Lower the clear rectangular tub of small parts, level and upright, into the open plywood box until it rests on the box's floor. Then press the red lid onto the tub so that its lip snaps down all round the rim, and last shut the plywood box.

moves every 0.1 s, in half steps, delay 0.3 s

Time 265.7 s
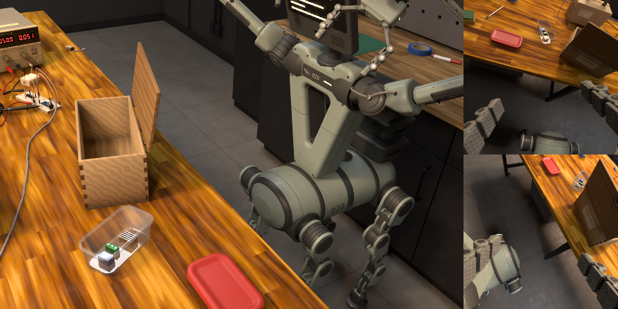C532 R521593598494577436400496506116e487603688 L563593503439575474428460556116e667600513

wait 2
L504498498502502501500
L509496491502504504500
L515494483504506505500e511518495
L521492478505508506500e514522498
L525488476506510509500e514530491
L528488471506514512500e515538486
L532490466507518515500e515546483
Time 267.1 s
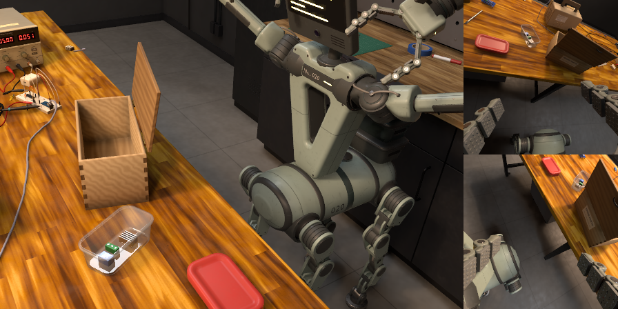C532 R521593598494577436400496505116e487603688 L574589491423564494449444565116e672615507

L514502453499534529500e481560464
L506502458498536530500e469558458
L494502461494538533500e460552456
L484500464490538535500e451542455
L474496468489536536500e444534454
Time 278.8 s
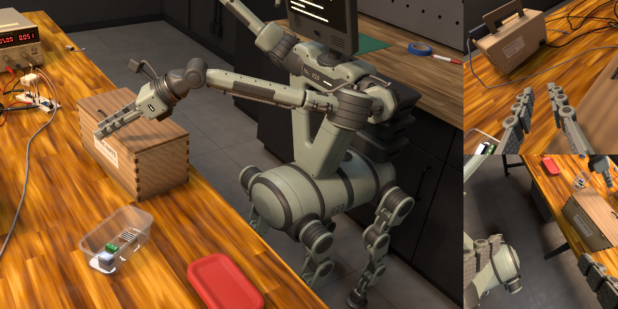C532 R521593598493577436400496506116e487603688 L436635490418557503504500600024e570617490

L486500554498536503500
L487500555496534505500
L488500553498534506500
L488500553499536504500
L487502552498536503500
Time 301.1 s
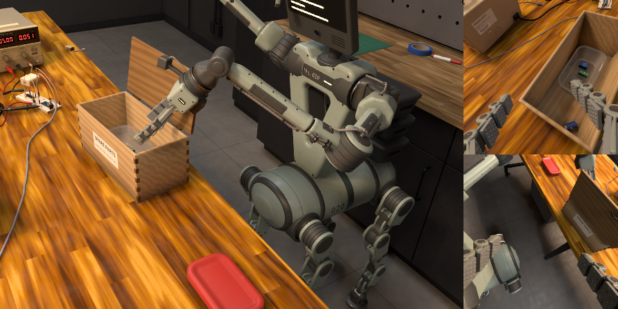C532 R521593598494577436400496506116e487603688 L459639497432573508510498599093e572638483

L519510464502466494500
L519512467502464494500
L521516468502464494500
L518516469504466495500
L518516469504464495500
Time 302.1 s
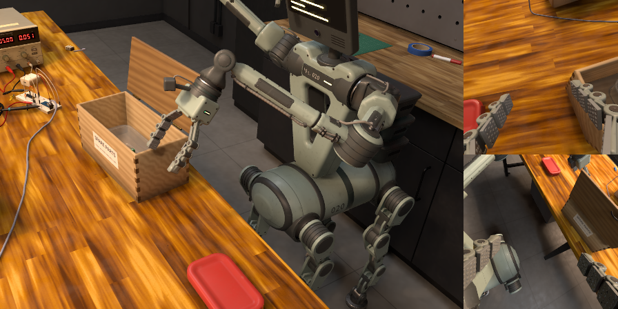C532 R521593598493577436400496506116e487603688 L470645477450580468443498582093e576634482

L518516471504466495500
L518516471504464495500
L518516471504464498500
L520516470504464498500
L518518471504464498500
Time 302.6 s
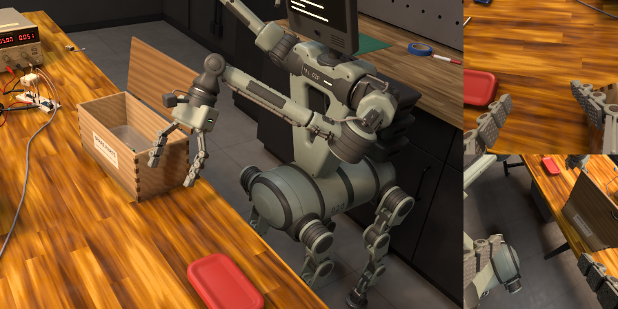C532 R521593598493577436400496506116e487603688 L475649469465584458421498561093e572633484

L517518473506464499500
L518516471506466499500
L518516471506466499500
L518516471506464499500
L517516470506464499500
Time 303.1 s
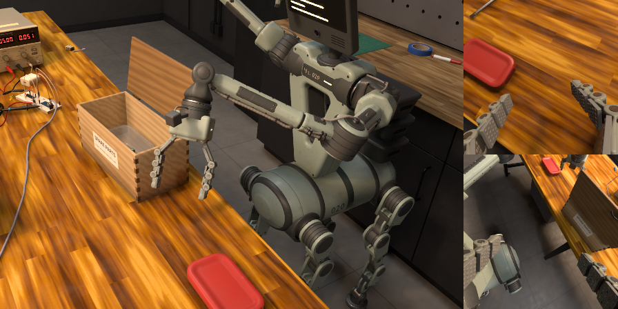C532 R520593598493577436400496506116e487603688 L481654460485587452403498526093e569633486

L518516471506464499500
L518516471504464501500
L518516471504466501500
L518516471507466500500
L517516473507464500500
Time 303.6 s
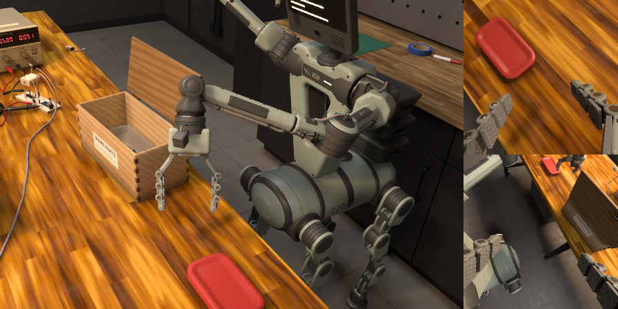C532 R520593598493577436400496506116e487603688 L486659452502590456400498491093e564633489

L516516475504466501500
L515514476503470500500
L511510481503476500500
L507506487502484501500
hold
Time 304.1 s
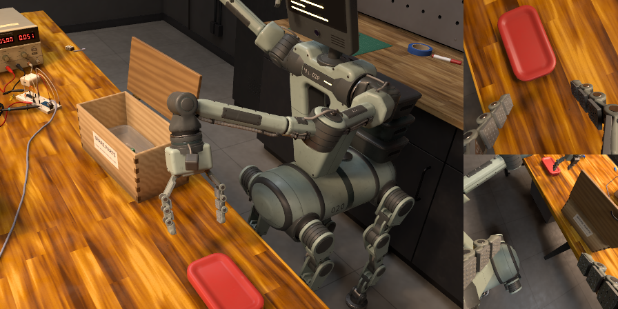C532 R520593598493577436400496506116e487603688 L491663444516592465409499458093e558632493

hold
L501500498
hold
L500504500500500500473
L498520499
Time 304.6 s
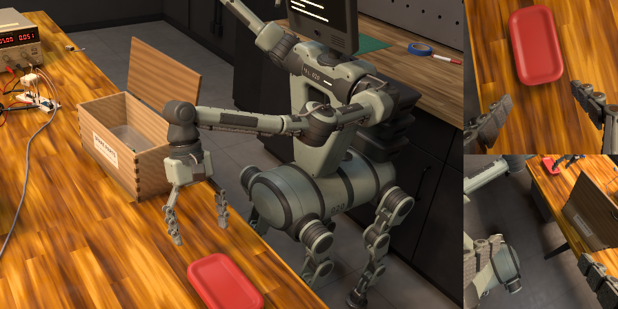C532 R521593598493577436400496506116e487603688 L493665441520593469416500446093e554631497

L497538498
L496550495
L497552493500498500500
L500540493
L504524491
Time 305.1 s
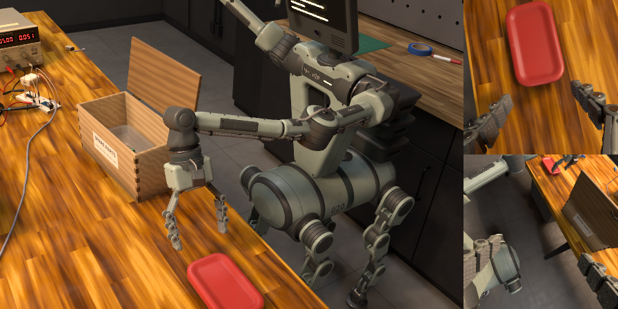C532 R521593598494577436400496506116e487603688 L493669440520593468415500447091e555634495

L505512494
hold
hold
hold
L500498500500500500472
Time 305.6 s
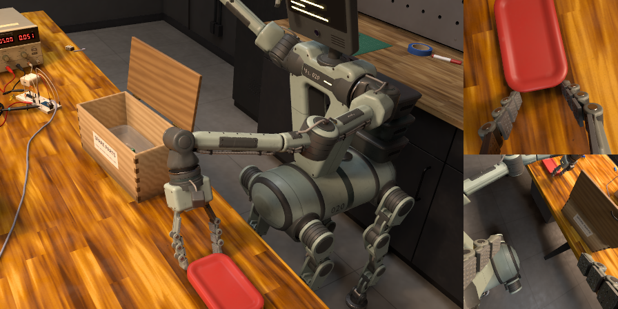C532 R521593598494577436400496506116e487603688 L493679438520593468416500446066e556639494

hold
hold
hold
hold
hold
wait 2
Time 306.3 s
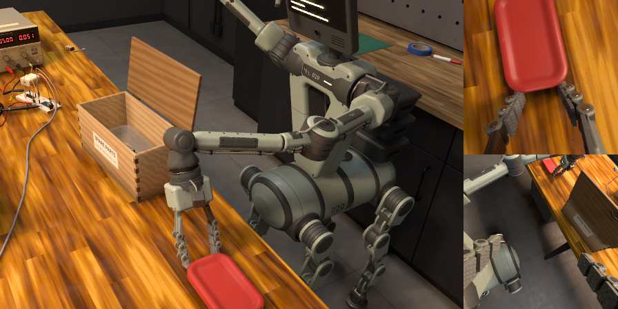C532 R521593598494577436400496506116e487603688 L493679438520593468416500446049e556639494

L500490500
L500470500
L496452505500508500500
L492444514498518499500
L490450520497528500500
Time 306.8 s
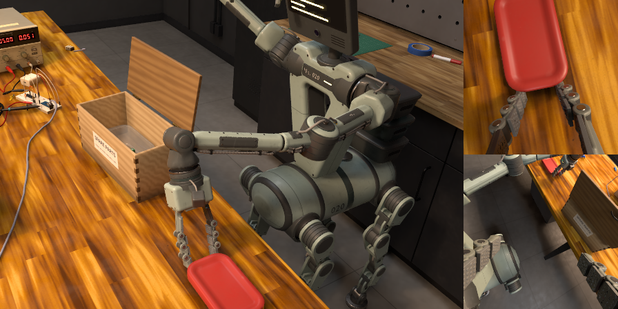C532 R520593598494577436400496506116e487603688 L493678438520593469416500446049e556638494

L488464523497534500500
L486474527497536500500
L484478528498536499500
L486478527500536500500
L484478525499536502500
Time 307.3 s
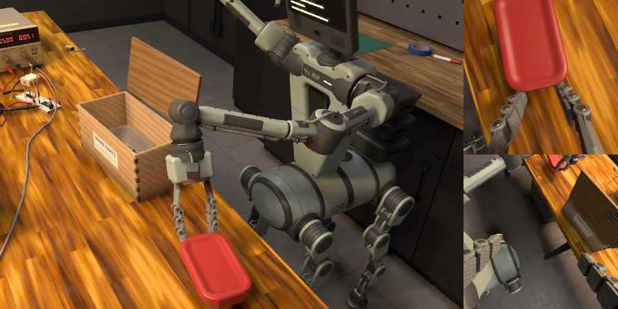C532 R521593598494577436400496506116e487603688 L491665442513592463407499464049e560633492

L486480527497536500500
L486478527497536500500
L486478527499536502500
L484478528500536500500
L483478527498536499500
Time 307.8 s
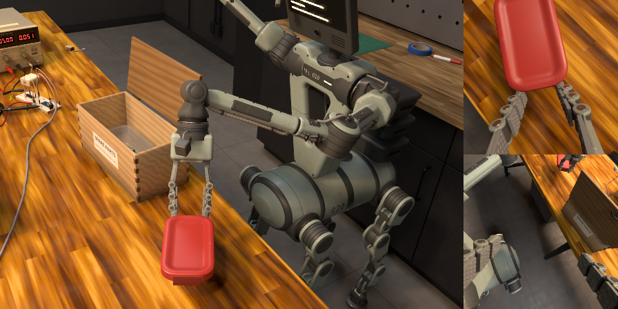C532 R521593598494577436400496506116e487603688 L486659450499591459400498499049e566633487

L483476527497536500500
L486476527497536500500
L486478527497536500500
L486478527499536502500
L484478528499536502500
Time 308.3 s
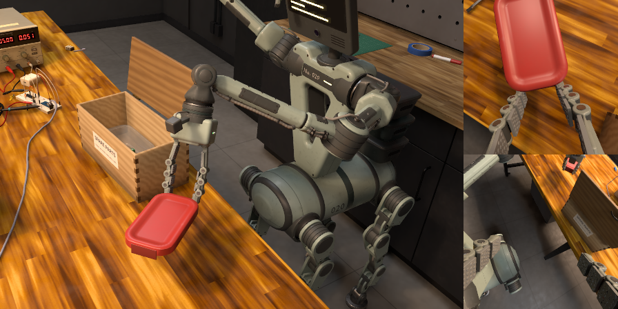C532 R520593598494577436400496506116e487603688 L482653458484590460406498534049e569632486

L484478528497536500500
L484480528497536500500
L484480528499536502500
L485482531499536502500
L485486531499536502500
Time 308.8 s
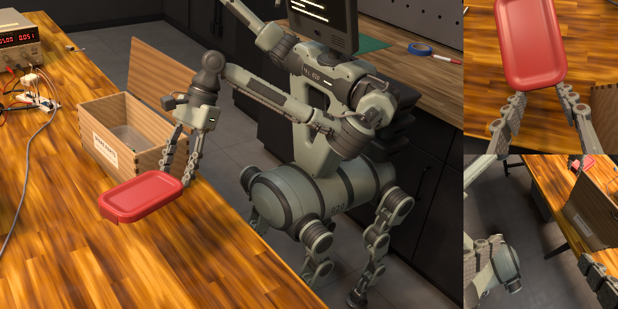C532 R521593598494577436400496506116e487603688 L478646465470589466423499564049e572630485

L482488531499536502500
L484492533500536503500
L484494533500536503500
L484496533500536503500
L483500534500536503500
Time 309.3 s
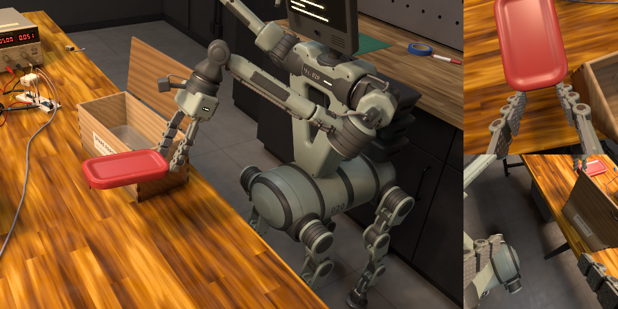C532 R521593598494577436400496506116e487603688 L473642474459588477451499587049e572630485

L481500536500536503500
L483500534500538503500
L483500534500536503500
L483500534500536503500
L481502536500536503500
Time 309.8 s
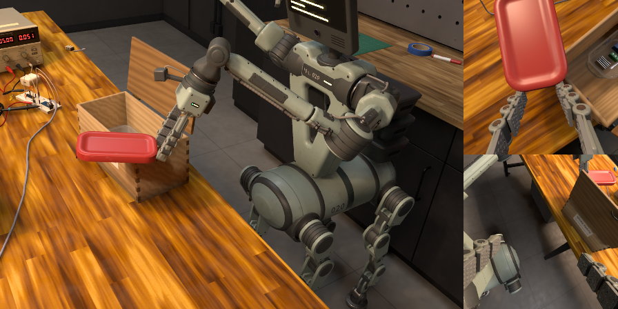C532 R521593598494577436400496506116e487603688 L468641484452587494484498599048e571632485

L483502537500536503500
L484500535500536503500
L484500535502536504500
L483500534502536504500
L483500534500536503500
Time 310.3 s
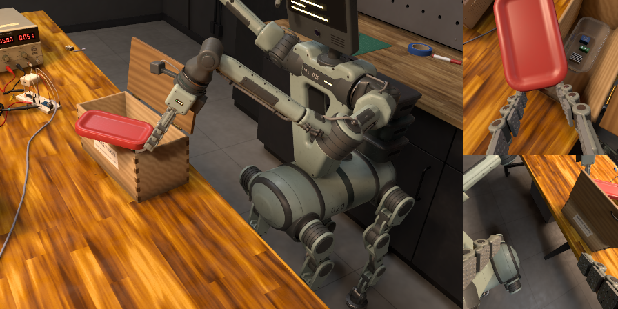C532 R520593598493577436400496506116e487603688 L464641494451586512520498598048e566633487

L484500535500536503500
L484500535500536503500
L484500535500534503500
L485502534499534504500
L487500528499528504500
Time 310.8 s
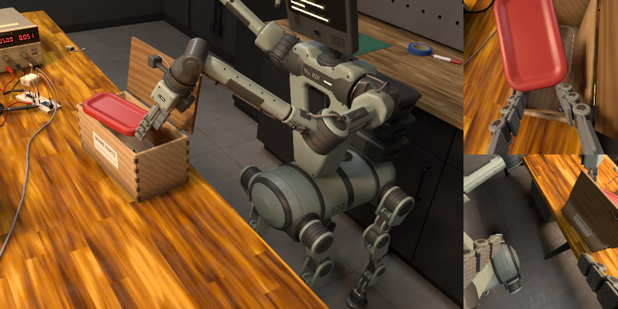C532 R520593598493577436400496506116e487603688 L459641503455585528550498587049e559633492

L491500519499520502500
L496500509500512500500
L498500503
hold
hold
